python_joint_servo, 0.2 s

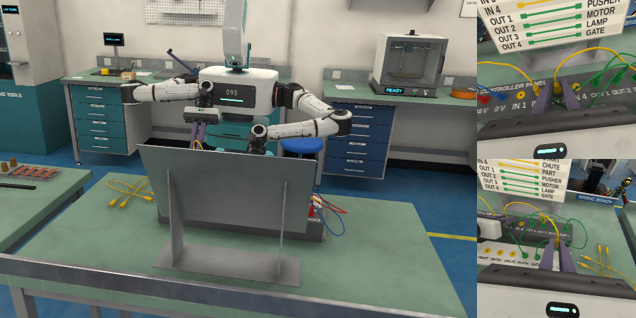R joints 93 25 -82 130 -129 100 93, 465 -42 206, 73 8 -68, 11 -99 0, 12. L joints 84 46 -96 118 -151 76 88, 585 192 100, 78 7 -62, 9 -100 0, 27. Torso joints 359. Base. Camera 1675 448 725, -89 -24 -39, -27 96 3
right.servo_j([1.630, 0.441, -1.439, 2.277, -2.259, 1.750, 1.625])
right.gripper.move(0.012)
left.servo_j([1.458, 0.808, -1.684, 2.060, -2.640, 1.320, 1.543])
left.gripper.move(0.027)
torso.move(0.359)
base.move(0.000, 0.000, 0.000)

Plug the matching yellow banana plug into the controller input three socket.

right.servo_j([1.630, 0.441, -1.439, 2.278, -2.260, 1.749, 1.626])
right.gripper.move(0.000)
left.servo_j([1.457, 0.807, -1.683, 2.060, -2.642, 1.321, 1.544])
